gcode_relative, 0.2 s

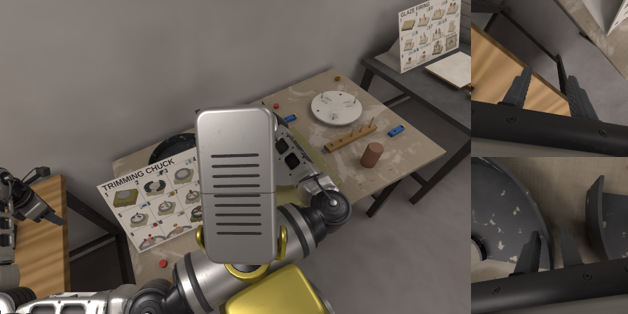R 664 -81 33, 38 14 -91, 35 -94 0, 26. L 438 466 251, 0 0 -100, -87 -49 0, 48. Base. Camera -103 25 895, 57 -17 -80, -43 -89 -12

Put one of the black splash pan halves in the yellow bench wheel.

T1 G91 G1 X0.1 Y0.0 Z0.4 A0.0 B0.0 C0.0 S0.3
